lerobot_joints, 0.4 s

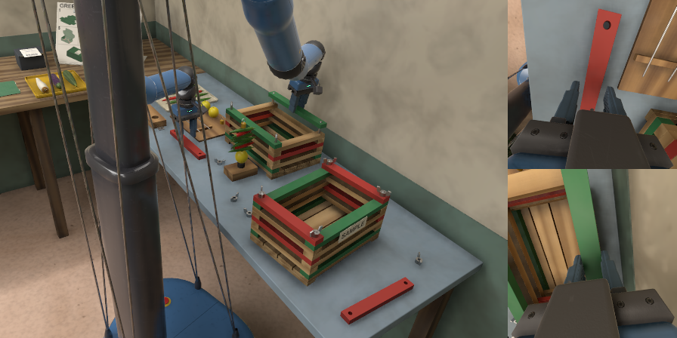R joints -19 38 46 10 -78 -57, 626 17 163, 5 20 -98, 97 -26 0, 29. L joints 16 -12 95 0 -82 62, 339 289 45, 0 0 -100, 98 -22 0, 42. Torso joints 845. Base. Camera -612 -785 843, 66 52 -55, 65 -76 7
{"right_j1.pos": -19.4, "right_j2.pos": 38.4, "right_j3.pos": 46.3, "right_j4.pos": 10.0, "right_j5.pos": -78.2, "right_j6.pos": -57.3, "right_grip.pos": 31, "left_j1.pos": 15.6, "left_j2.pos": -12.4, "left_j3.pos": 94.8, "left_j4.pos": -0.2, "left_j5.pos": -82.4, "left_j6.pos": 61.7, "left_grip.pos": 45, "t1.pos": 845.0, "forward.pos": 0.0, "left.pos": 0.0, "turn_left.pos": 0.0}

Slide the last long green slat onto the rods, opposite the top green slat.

{"right_j1.pos": -19.5, "right_j2.pos": 38.7, "right_j3.pos": 45.1, "right_j4.pos": 10.1, "right_j5.pos": -77.3, "right_j6.pos": -57.4, "right_grip.pos": 0, "left_j1.pos": 15.6, "left_j2.pos": -12.2, "left_j3.pos": 94.0, "left_j4.pos": -0.2, "left_j5.pos": -81.8, "left_j6.pos": 61.7, "left_grip.pos": 45, "t1.pos": 845.0, "forward.pos": 0.0, "left.pos": 0.1, "turn_left.pos": 0.0}
